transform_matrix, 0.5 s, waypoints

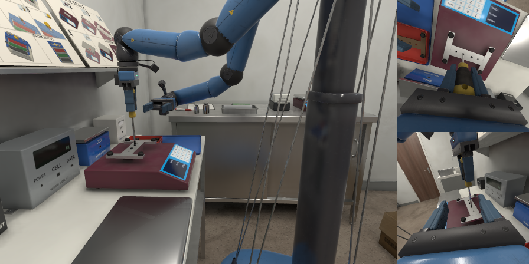R 472 -252 211, 41 91 -6, 91 -41 1, 70. L 549 -135 238, 0 -1 -100, 10 100 -1, 32. Base. Camera 463 740 363, -16 -96 -25, -99 17 -1
right matrix: 0.017 0.913 0.407 0.472 0.053 -0.407 0.912 -0.252 0.998 0.006 -0.056 0.211; gripper: 0.070
left matrix: -0.995 0.099 0.001 0.549 0.099 0.995 -0.007 -0.135 -0.002 -0.007 -1.000 0.238; gripper: 0.032
base: 0.000 0.000 0.000

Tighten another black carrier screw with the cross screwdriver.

right matrix: 0.018 0.913 0.407 0.473 0.053 -0.407 0.912 -0.252 0.998 0.005 -0.056 0.211
left matrix: -0.275 0.961 -0.003 0.548 0.961 0.275 -0.002 -0.136 -0.001 -0.003 -1.000 0.234; gripper: 0.000
